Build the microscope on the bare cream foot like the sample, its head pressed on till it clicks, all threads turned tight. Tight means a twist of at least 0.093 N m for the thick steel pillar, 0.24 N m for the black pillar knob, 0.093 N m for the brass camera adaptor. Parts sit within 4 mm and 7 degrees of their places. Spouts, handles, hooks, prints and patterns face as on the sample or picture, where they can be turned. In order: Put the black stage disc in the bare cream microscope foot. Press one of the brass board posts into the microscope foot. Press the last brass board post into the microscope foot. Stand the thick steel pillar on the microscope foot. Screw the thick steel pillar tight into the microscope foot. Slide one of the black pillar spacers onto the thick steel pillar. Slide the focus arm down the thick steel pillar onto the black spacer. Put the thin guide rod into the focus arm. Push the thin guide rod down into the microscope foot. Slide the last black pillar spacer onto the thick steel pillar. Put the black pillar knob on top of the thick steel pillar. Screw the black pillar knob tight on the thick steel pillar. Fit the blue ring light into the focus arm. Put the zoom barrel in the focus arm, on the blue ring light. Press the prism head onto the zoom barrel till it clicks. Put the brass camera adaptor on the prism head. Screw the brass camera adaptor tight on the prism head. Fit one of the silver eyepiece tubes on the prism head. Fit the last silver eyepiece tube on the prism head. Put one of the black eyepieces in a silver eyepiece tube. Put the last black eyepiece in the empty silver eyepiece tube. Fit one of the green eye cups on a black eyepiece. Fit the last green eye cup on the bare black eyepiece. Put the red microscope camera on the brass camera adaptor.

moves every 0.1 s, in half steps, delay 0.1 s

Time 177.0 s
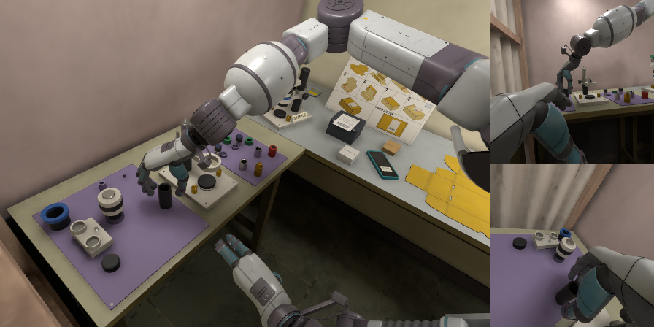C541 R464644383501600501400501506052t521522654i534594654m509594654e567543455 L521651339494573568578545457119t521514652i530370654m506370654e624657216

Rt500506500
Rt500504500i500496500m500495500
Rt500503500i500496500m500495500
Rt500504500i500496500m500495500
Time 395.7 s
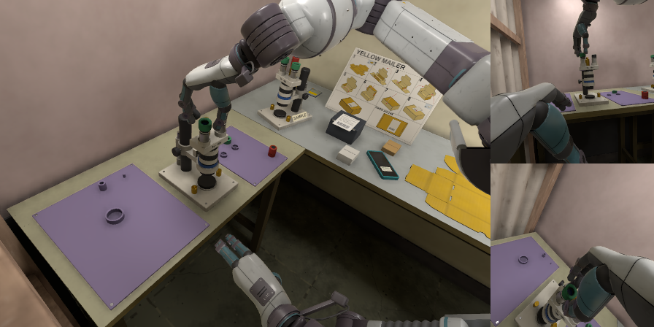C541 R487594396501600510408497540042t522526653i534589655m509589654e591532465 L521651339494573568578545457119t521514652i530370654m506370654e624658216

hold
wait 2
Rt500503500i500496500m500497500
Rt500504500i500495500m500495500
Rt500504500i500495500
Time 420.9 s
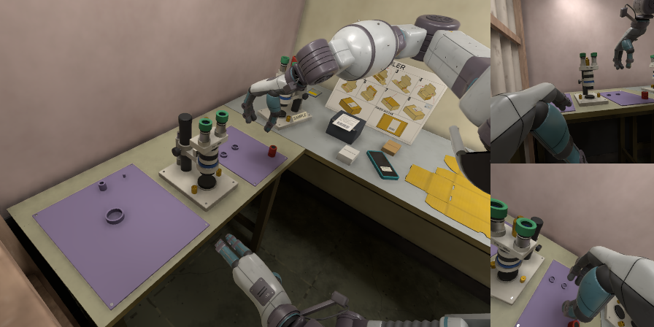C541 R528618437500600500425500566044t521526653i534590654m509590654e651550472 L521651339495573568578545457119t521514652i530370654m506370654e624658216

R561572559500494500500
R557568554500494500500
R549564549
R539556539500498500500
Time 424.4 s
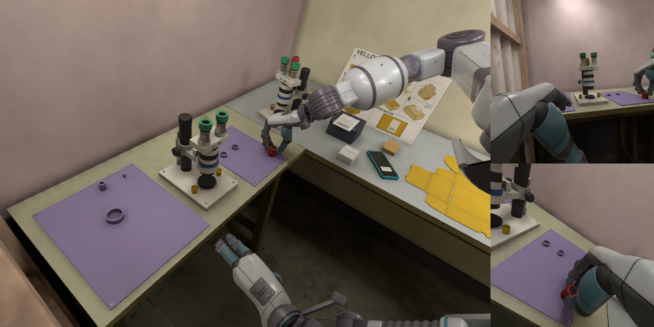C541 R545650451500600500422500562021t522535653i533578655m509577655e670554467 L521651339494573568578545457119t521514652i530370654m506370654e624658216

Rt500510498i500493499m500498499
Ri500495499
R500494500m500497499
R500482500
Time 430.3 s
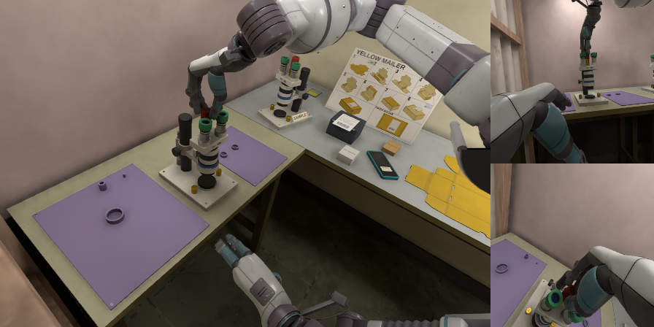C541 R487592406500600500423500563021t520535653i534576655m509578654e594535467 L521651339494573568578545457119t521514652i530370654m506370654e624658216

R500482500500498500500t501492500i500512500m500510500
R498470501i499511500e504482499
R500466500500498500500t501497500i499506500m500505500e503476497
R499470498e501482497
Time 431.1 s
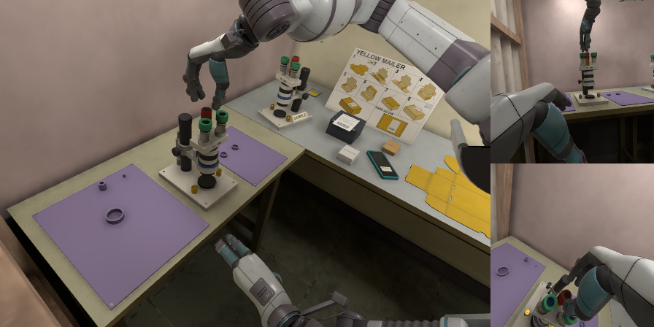C541 R487585406500600500422500562038t521529653i533587655m509587654e595531466 L521651339494573568578545457119t521514652i530370654m506370654e624658216

hold
R511500507500498500500t501499500i500501500m500501500
R524500515500496500500t501496500i500504500m500504500
R541498526500492500500t500492500i500508500m500508500
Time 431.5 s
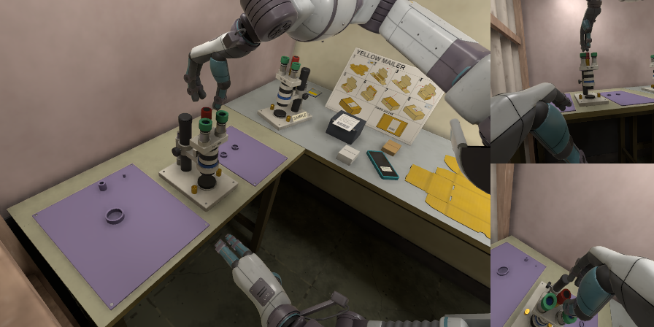C541 R489585408500600500421500561040t521528653i534589655m509589654e598532467 L521651338495573568578545457119t521514652i530370654m506370654e624658216

R554496534500486500500t500490500i500510500m500510500
R571496545499478498500t500489500i500511500m500511500
R582496552499472498500t500490500i500509500m500509500e630520526
R588496556499466498500e645524521
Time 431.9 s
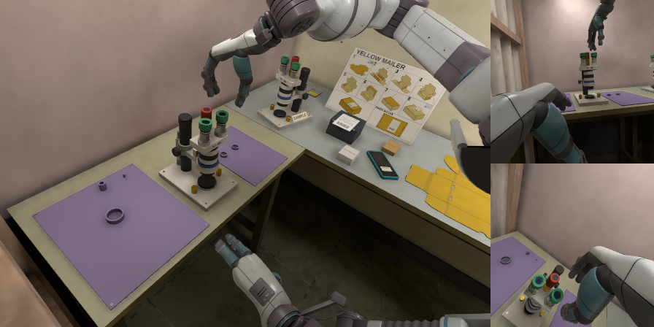C541 R503584416500600500413500549065t521516653i534601655m510601654e619536472 L521651339495573568578545457119t521514652i530370654m506370654e624658216

R589496556499464498500e646532512
R589498556499464498500e645536502
R587496554497466499500e642532493
R582496552497472499500
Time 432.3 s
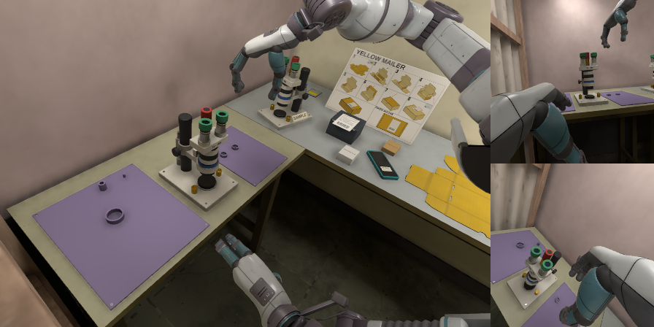C541 R524583428501600500403501522070t521512653i534603655m510603654e649542472 L521651339495573568578545457119t521514652i530370654m506370654e624658216

R573496546499480498500
R560498538499488498500
R547498530
R533498522500498500500
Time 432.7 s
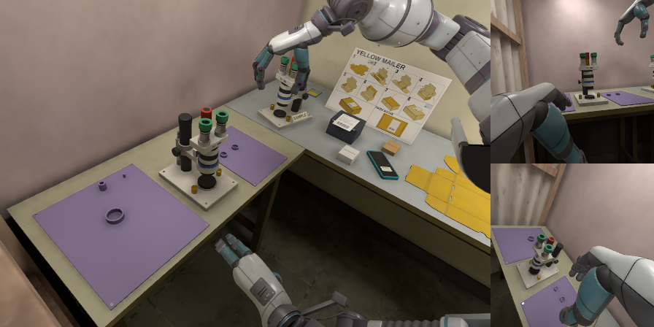C541 R535582434501600499401501515070t521512653i534603655m510603654e668547468 L521651339495573568578545457119t521514652i530370654m506370654e624658216

R522498514
R511500507
R503500503499500498500
hold
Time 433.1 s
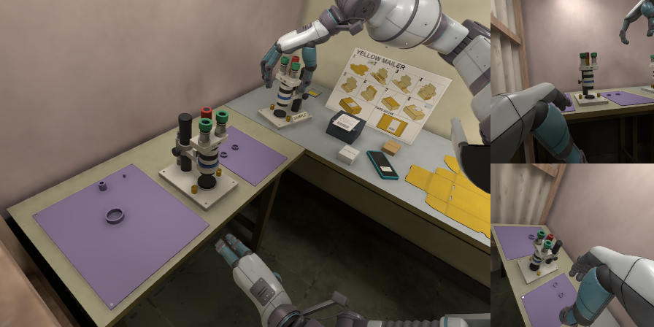C541 R539582436501600499401501514070t521512653i534603655m510603654e672548467 L521651339494573568578545457119t521514652i530370654m506370654e624658216

hold
hold
hold
hold
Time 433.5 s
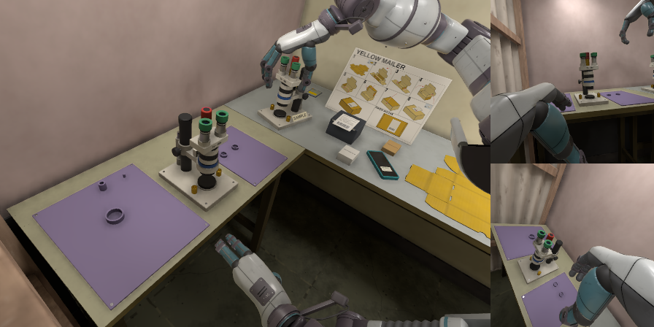C541 R538582436501600499401501514070t521512653i534603655m510603654e672548467 L521651339494573568578545457119t521514652i530370654m506370654e624658216

hold
hold
hold
hold
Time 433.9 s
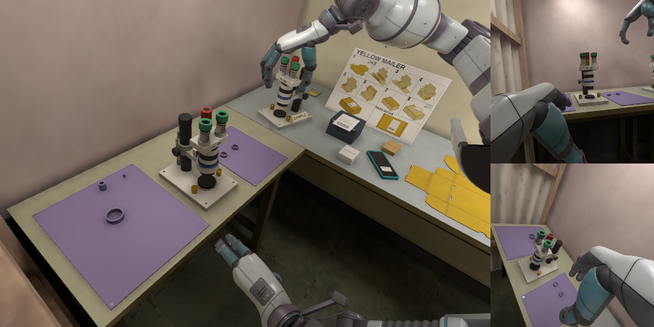C541 R538582436501600499401501514070t521512653i534603655m510603654e672548467 L521651339494573568578545457119t521514652i530370654m506370654e624658216

done
